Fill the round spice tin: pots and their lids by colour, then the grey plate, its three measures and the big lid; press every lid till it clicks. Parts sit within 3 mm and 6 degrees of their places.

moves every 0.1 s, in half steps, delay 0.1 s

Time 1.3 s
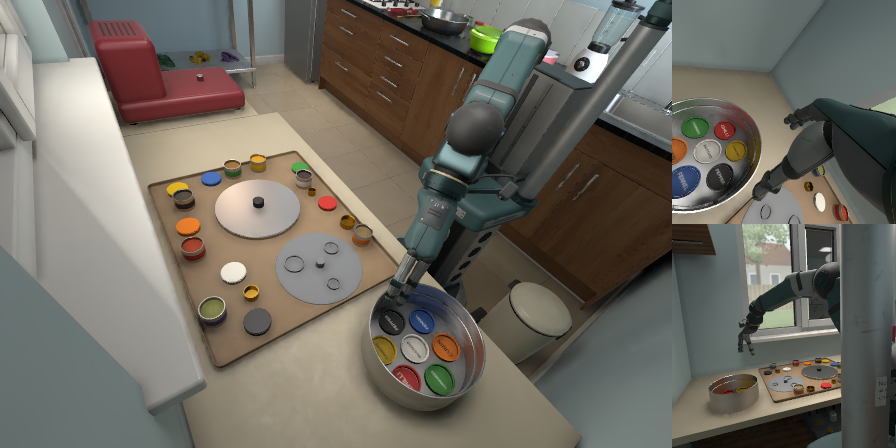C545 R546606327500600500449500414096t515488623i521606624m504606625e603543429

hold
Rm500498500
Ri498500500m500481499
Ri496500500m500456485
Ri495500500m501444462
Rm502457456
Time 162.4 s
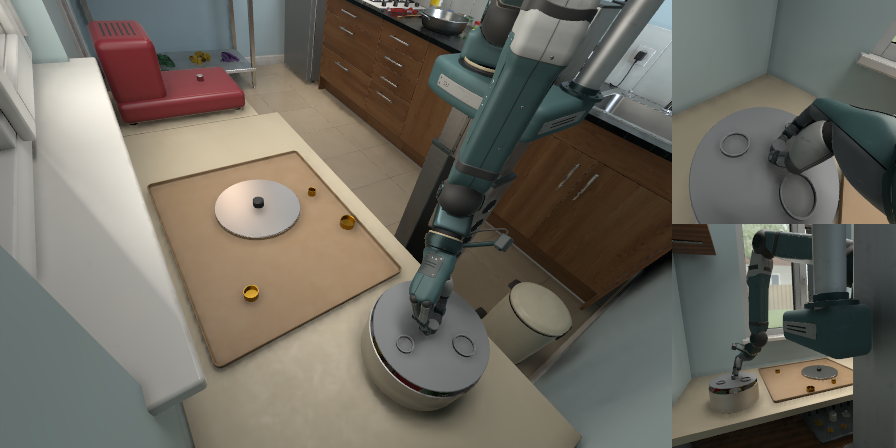C545 R562631318528590467424500435007t516531624i515562625m506545563e573499373

hold
R500500500500494506500
R502502499498488511500
R502510499499490509500
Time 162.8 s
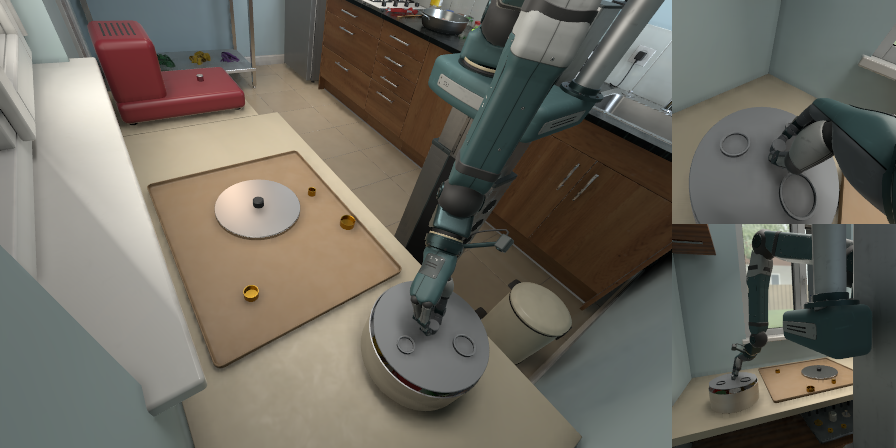C545 R562632318527591468425499433007t516531624i515562625m506545563e573499373

R500516500500496504500
R500524500
R500530500
R500536500
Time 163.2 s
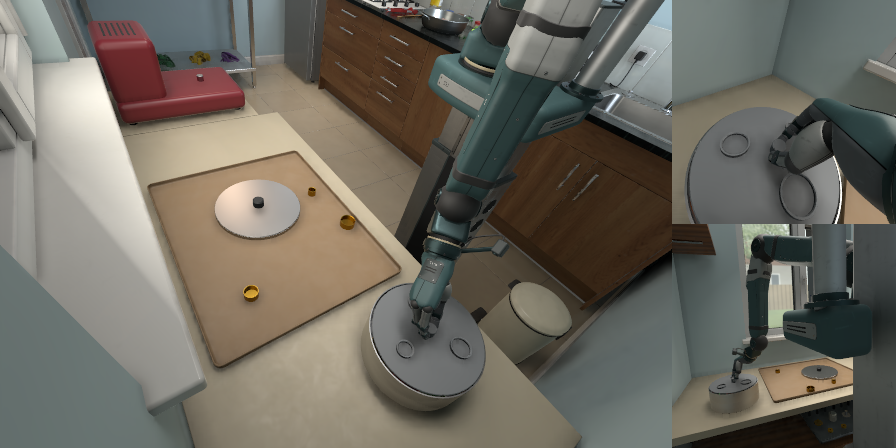C545 R562636318524592469429495430007t516531624i515562625m506545563e573503372

R500534500
R500524500501498502500
R500514500503494503500
R500510500
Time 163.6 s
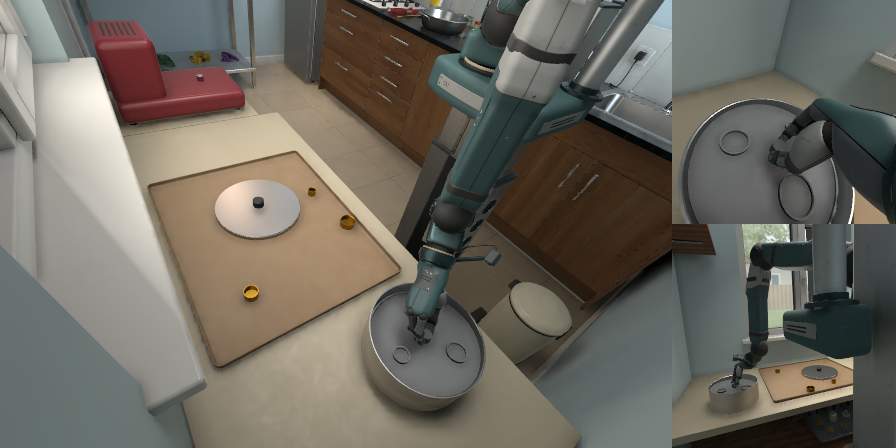C545 R562641317524592469429495430007t516531624i515562625m506545563e573509370

R500512500503498501500
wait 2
R500504500
R500496500
R500490500t500519493i504479492
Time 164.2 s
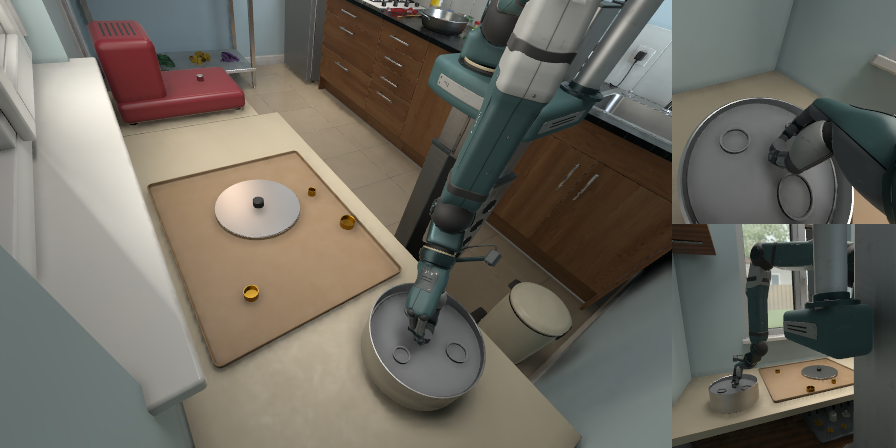C545 R562641318523593470430495429007t516532624i515562625m506545563e573509370

R498484501
R498478501
R500478500
R500480500
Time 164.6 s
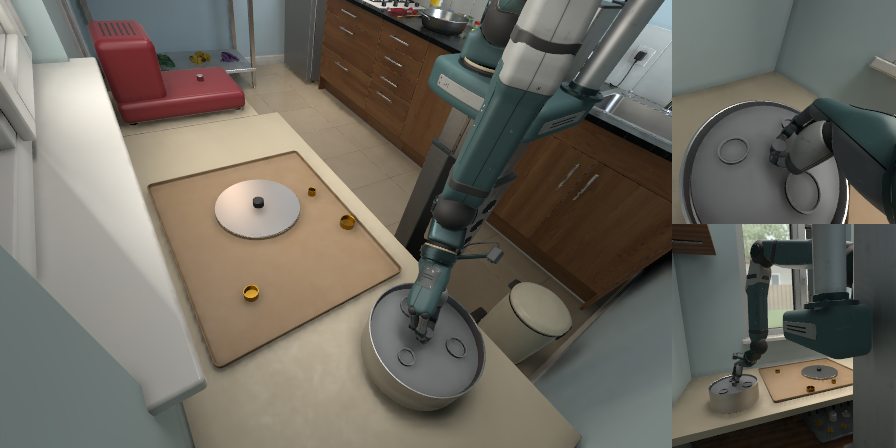C545 R562639318523593471430495429007t514532623i518562625m506545563e573506370

R501482502
R501482502t504519494
R500480500
R500480500t505519494
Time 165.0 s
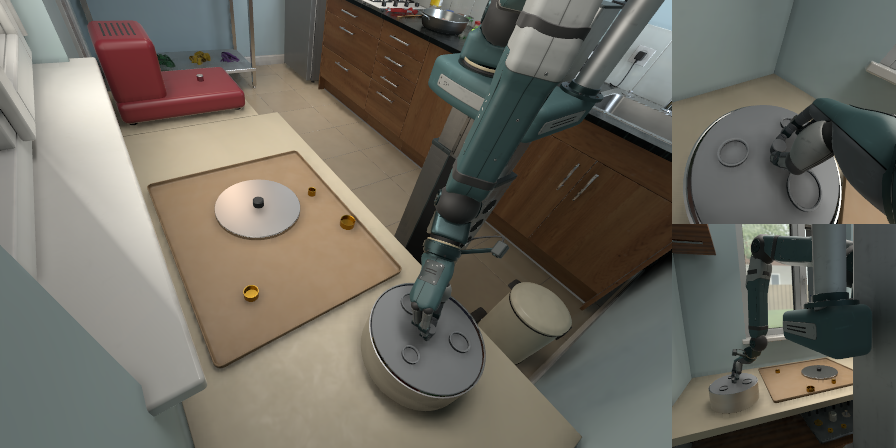C545 R562635318523593471430495428007t513532623i518562626m506545563e573502372

R500482500
R500488500
hold
hold
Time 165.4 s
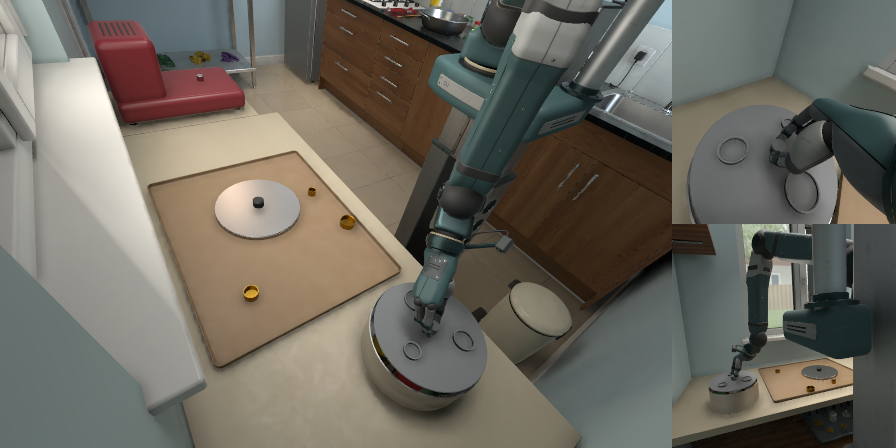C545 R562632318523593471430495428007t514531624i518562625m506545563e574499373

Rt505520493
R500500500502500499500
R499500496507502495500
R496500495512504493500
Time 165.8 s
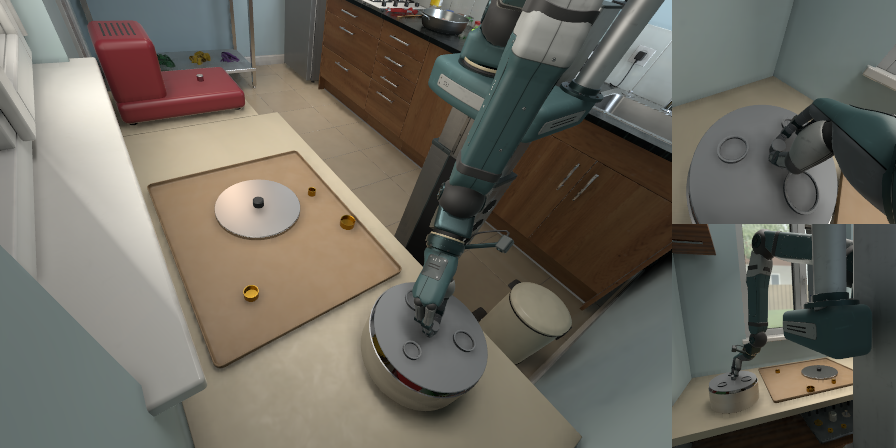C545 R562632318523593471430495428007t515531624i518562625m506545563e574499373

R497506497511502494500
R497514499
R500524500
R500530500
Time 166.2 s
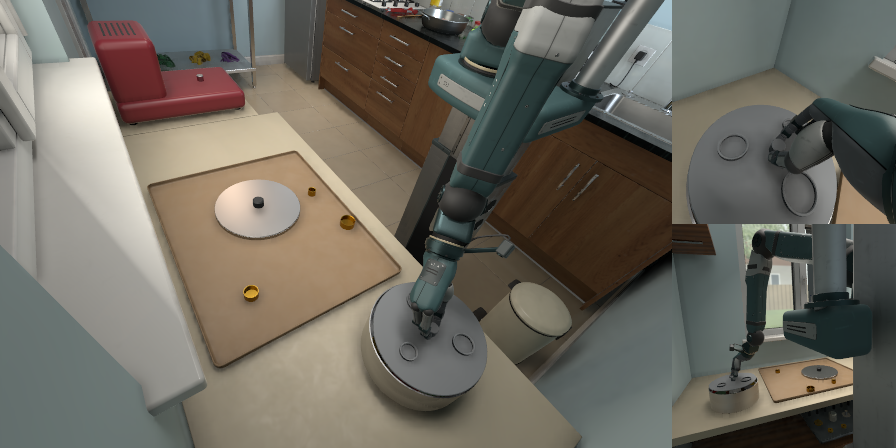C545 R562633317527594477429503430007t516531624i518562625m506545563e574499373

R498536501
R498536501497502499500
R499528503493510494500t505522492i501482493
R500522506489518489500t502522493i501482493
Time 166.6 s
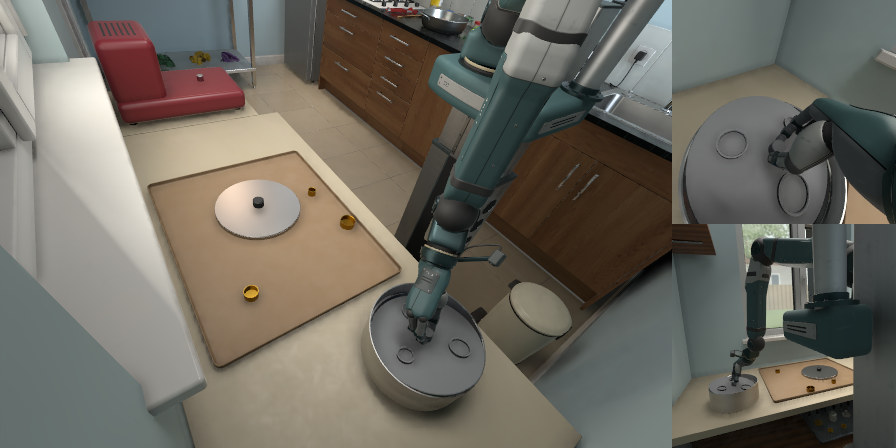C545 R562639317526593476429502430008t516529624i518559624m506545563e573505371

R499524503492514490500
R500512500
hold
hold
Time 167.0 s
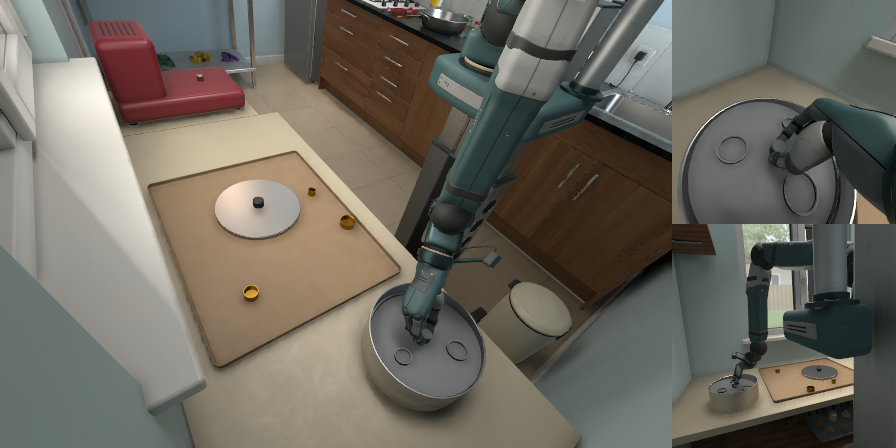C545 R562641317529590468423502436008t514530624i517560625m506545563e572509370

R498504501
R498496501
R498490501
R498484501
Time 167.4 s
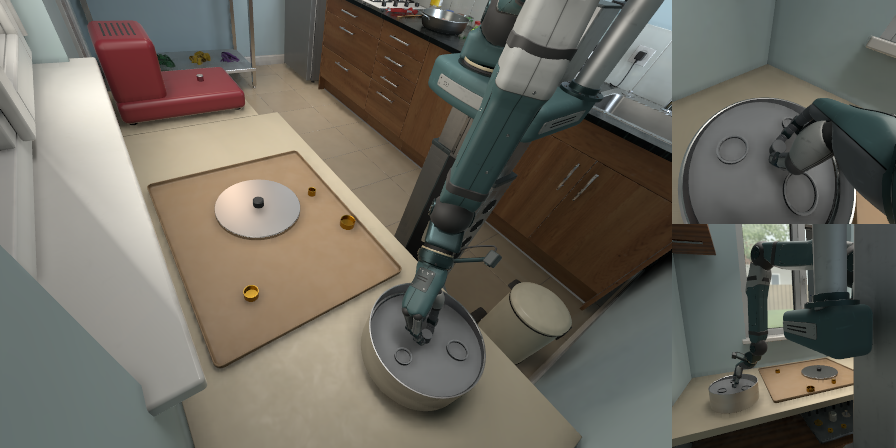C545 R562641317529590468423502436008t514530624i517560625m506545563e572508370

R498478501
R500478500
R500480500
R500482500
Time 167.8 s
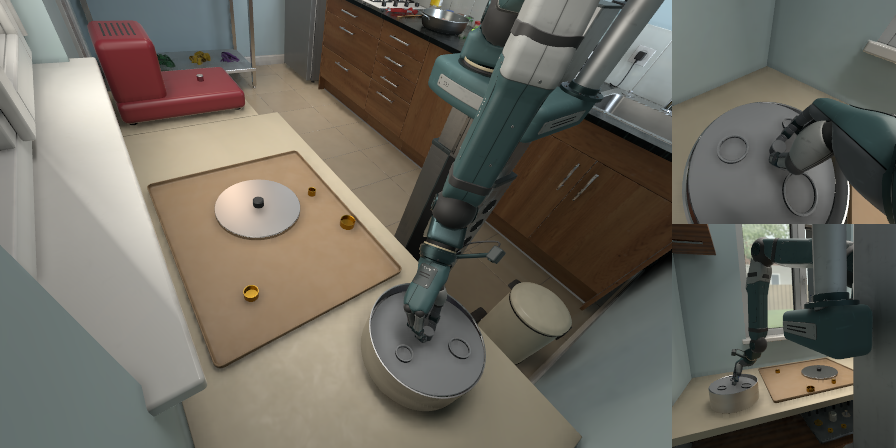C545 R562638317529590468423502436008t514530624i517561625m506545563e572505371

R500480500t504520494i502480492
R500480500
R500482500
R500482500
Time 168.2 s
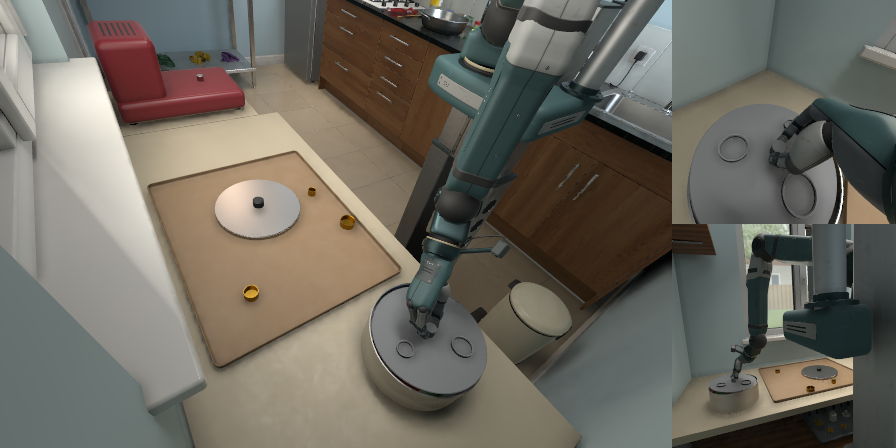C545 R562634317529590468423502436008t514530624i516560625m506545563e573501372

hold
hold
hold
R502502499507490506500
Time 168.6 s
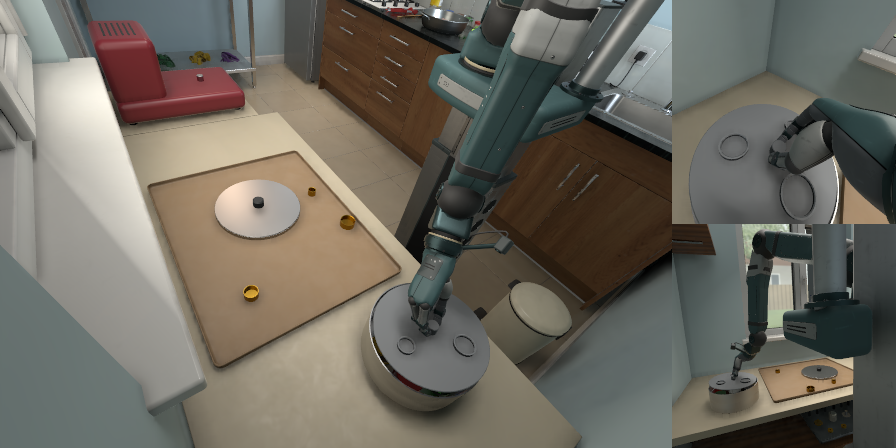C545 R562632317529590468423502436008t515530624i516560625m506545563e573499373

R502504499511480513500
R501508497511482511500
R502516499
R501526502
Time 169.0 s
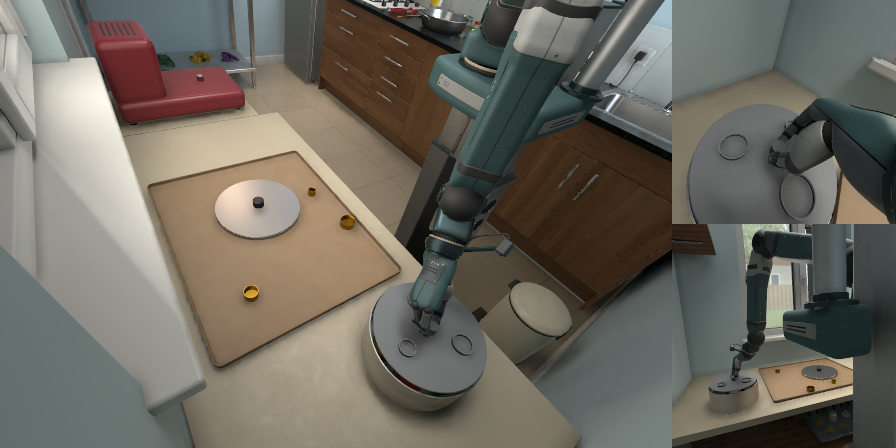C545 R562633317526594476429502429008t515530624i516560625m506545563e574499373

R500530500
R498534501t502520493i504480492
R499536503
R499526503495506498500
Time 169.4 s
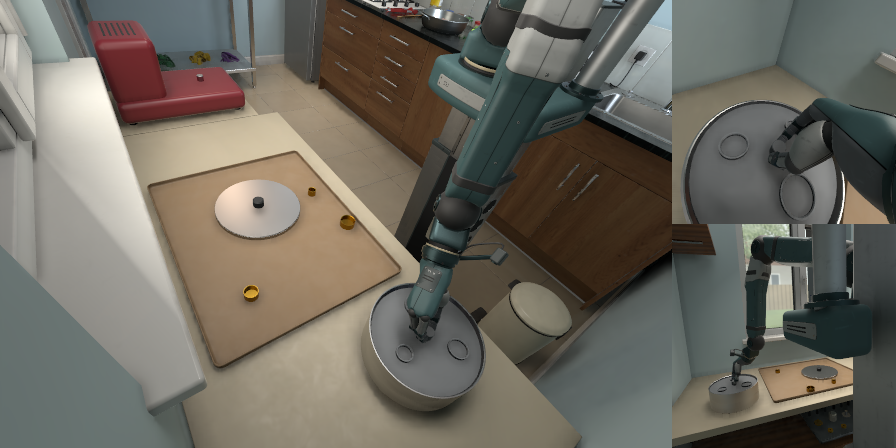C545 R562639317526594477430502429008t515530624i516560625m506545563e573505371

R499514503492510495500
R499508503493508494500
R501506502
hold
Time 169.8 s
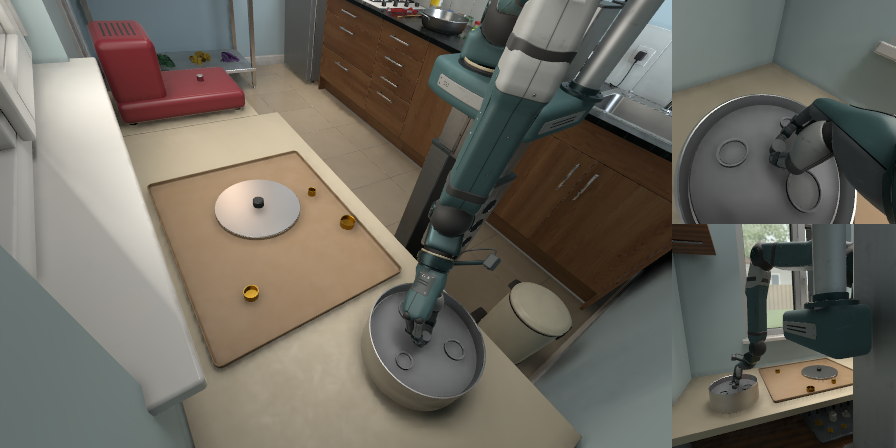C545 R562643317527592473427501432007t514531624i518561625m506545563e572509370

hold
R498502501
R499500503500502500500
R499500503494508496500
R498502505490514491500
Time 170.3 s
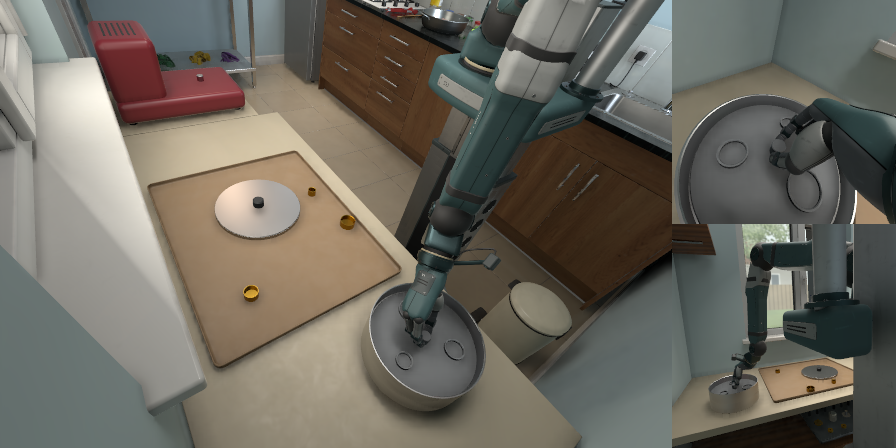C545 R562643317528592471426502433007t514531624i519561625m506545563e572509370

R498502505485518489500t505518494i501479491
R498502505485518489500
R499504503
R500506500497504497500
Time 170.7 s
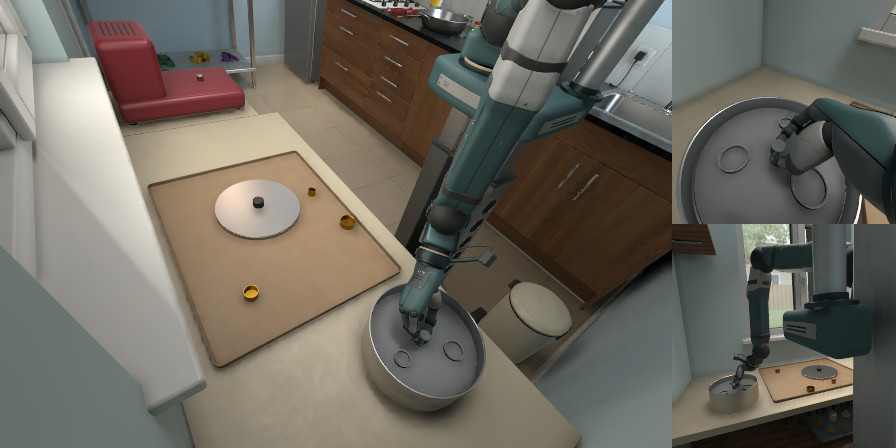C545 R562643318531586460419502442007t513531623i518561625m506545563e572511369

hold
hold
R498502501
R498500501497502499500
R497502503489510493500
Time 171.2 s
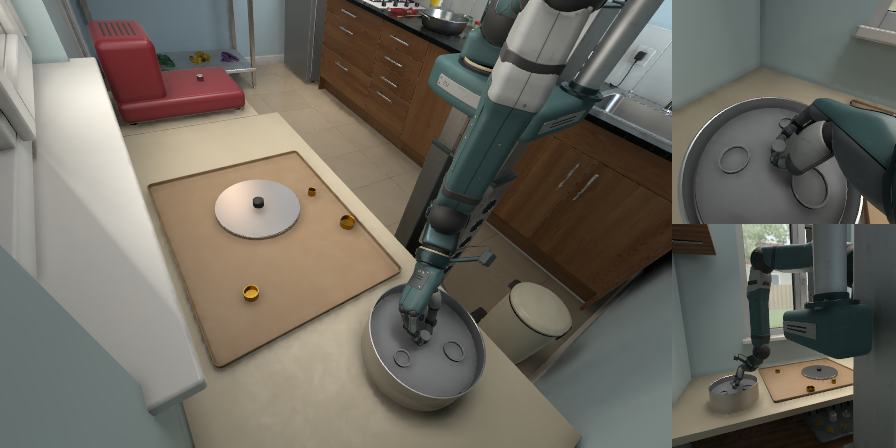C545 R562643318531586459418502442007t513531623i518561625m506545563e572511369

R498502505481516490500t507518495
R500504504486512492500
R500506500
R499506498497502499500
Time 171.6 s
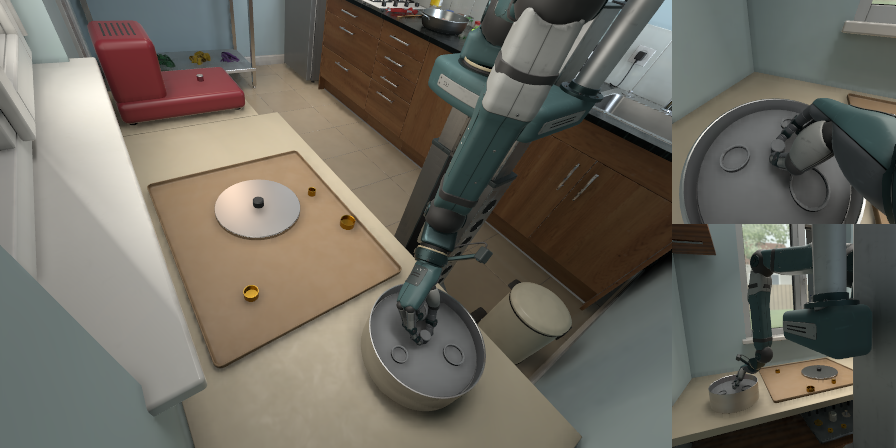C545 R562643318532580450414502448007t514530624i518561625m506545563e571514369

hold
R498506501500500500500
hold
R498504501
R498502501
R499500498503498501500
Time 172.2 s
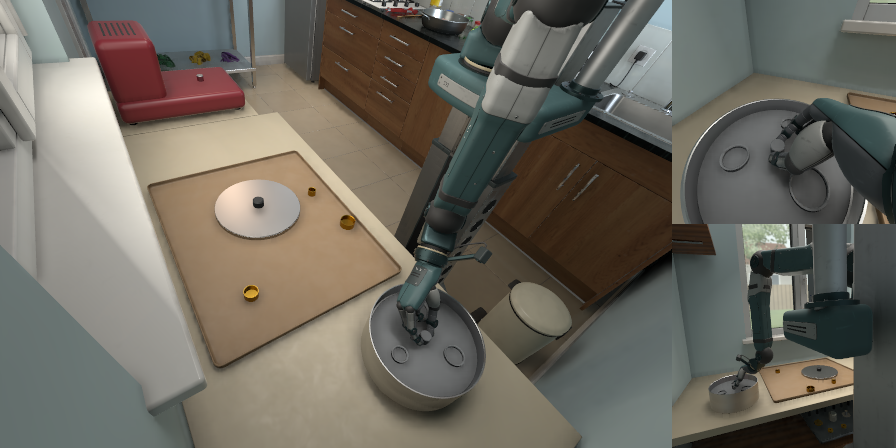C545 R562643318532580449414502449007t515530624i518561625m506545563e571515368

R499498496509492507500
R499498496517486511500
R499500498514488510500
R498504501
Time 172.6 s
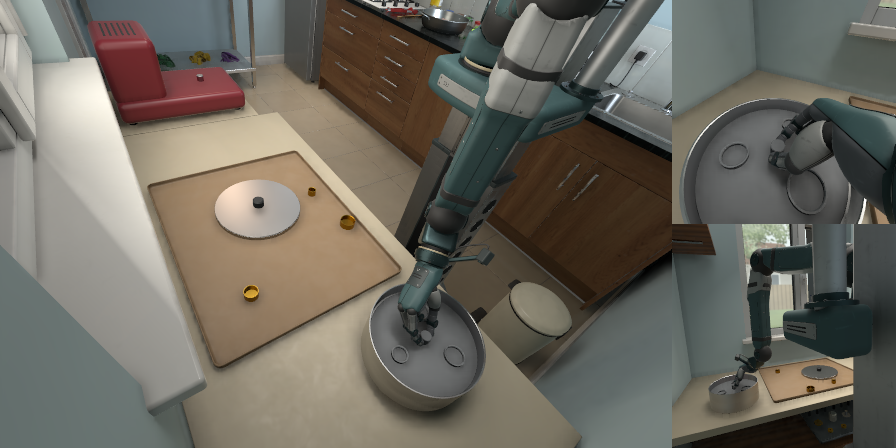C545 R562643317531584456417502444008t515530624i517560625m506545563e571513369

R498504501
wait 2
R498500501
R499496503
hold
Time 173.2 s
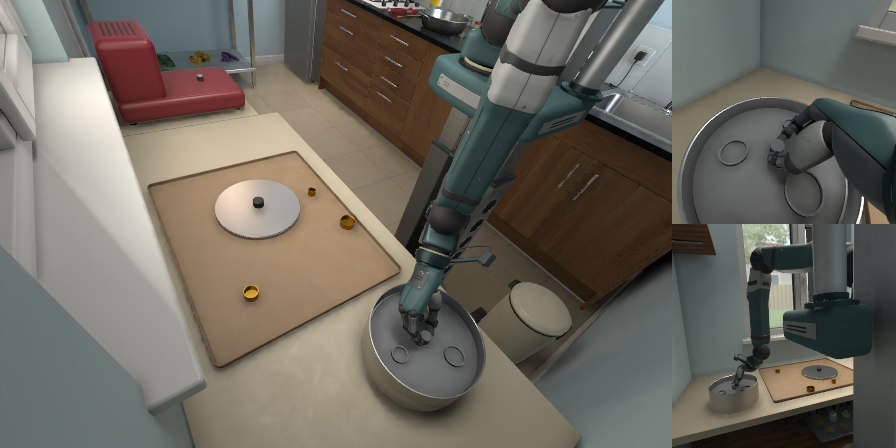C545 R562643318531586459418502442008t516530624i518560625m506545563e572512369

R498496501
hold
hold
hold
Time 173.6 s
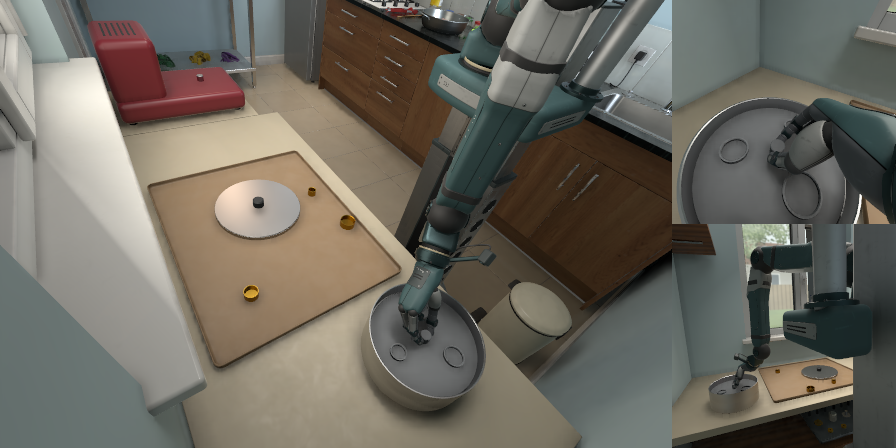C545 R562643318531586459418502442008t516529624i517560625m506545563e571511369

hold
R500498500506494504500
R501496497512486508500
R502494495515482511500t501520494i502479491
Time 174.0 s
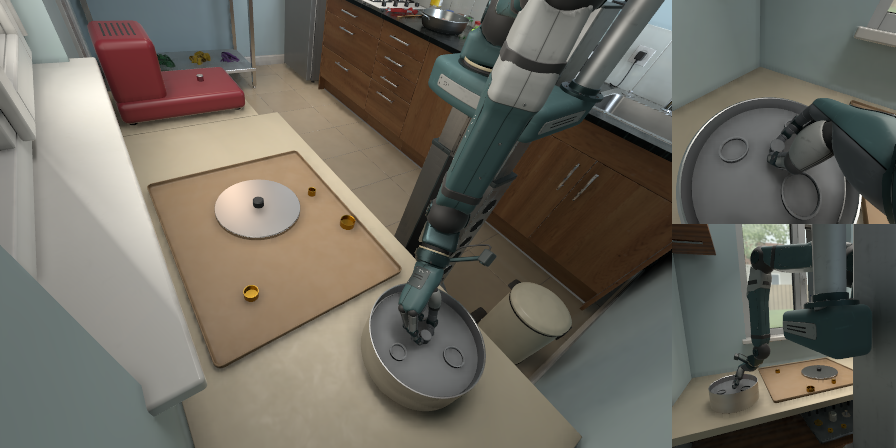C545 R562642318530587461419502441008t517529624i517560625m506545563e571511369

R503496497513482512500
R499500498509488507500
R498504501
hold
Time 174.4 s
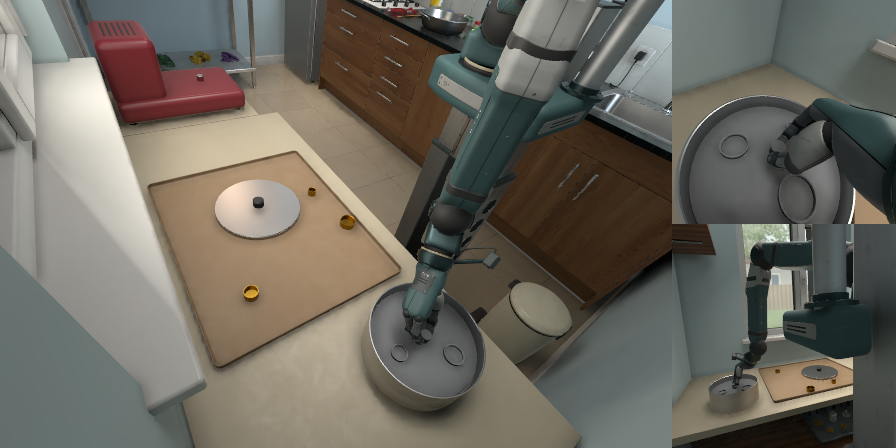C545 R562642317528592472426502433008t516529624i516560624m506545563e572508370

hold
hold
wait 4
R500496500503496503500t500520493
R501494497504492505500
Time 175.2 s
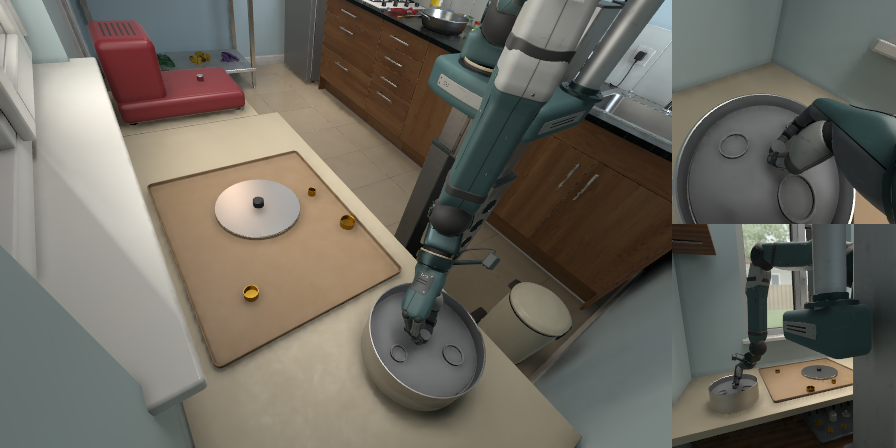C545 R562643318528592472426502433008t516529624i516559624m506545563e572509370

R503494497507490506500
R501498497507490506500
R500502500504492505500
R498504501
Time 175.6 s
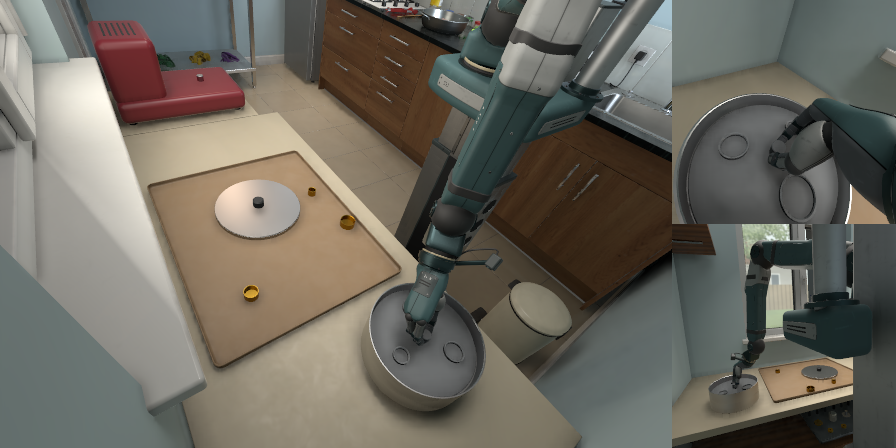C545 R562642317525594478431502428008t515529624i516560624m506545563e573507370

hold
R500500500
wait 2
Rt500510497i502489496
Rt501500500i500499500
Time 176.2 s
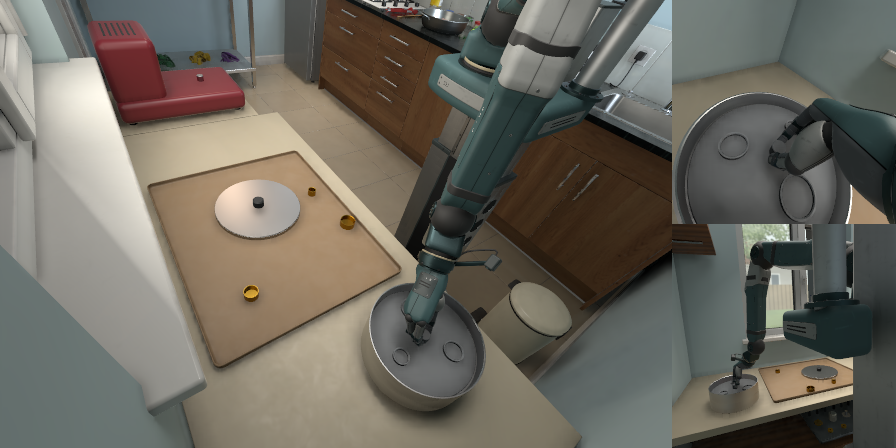C545 R562643317525594478431501427008t515529624i516560624m506545563e572508370

Rt500498500i500502500
Rt500498500i500503500
hold
Rt500499500
hold
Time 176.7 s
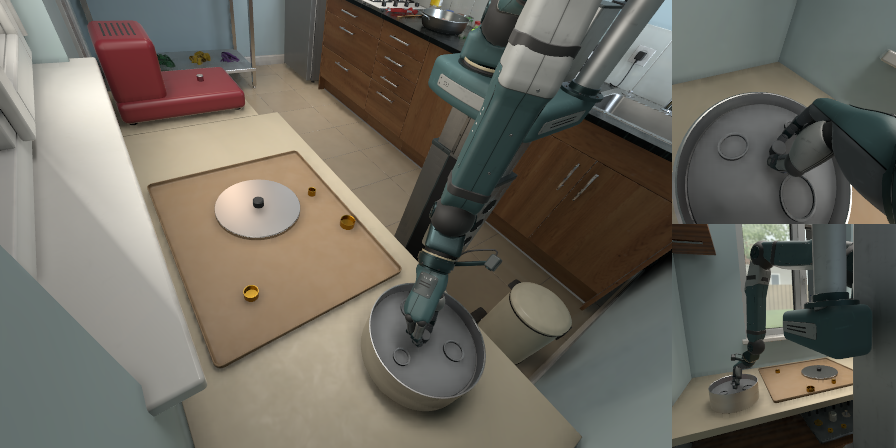C545 R562643317525595479431501427013t515526624i516563625m506545563e572508370

hold
Rt501505500i500498501m500499512
R500498500
Rt501505500
Rt500501500
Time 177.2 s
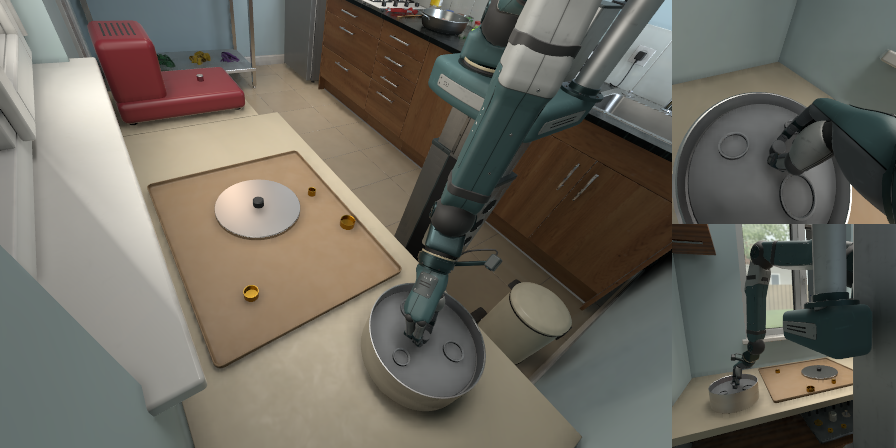C545 R562642317525594479431501427010t515528624i516563626m507543573e572508370

Rt501509498i501490497m500500499
Rt502517495i503482494m500500497
Rt502522492i503478491
Rm500500497
Rt502523492i504478491m500500497
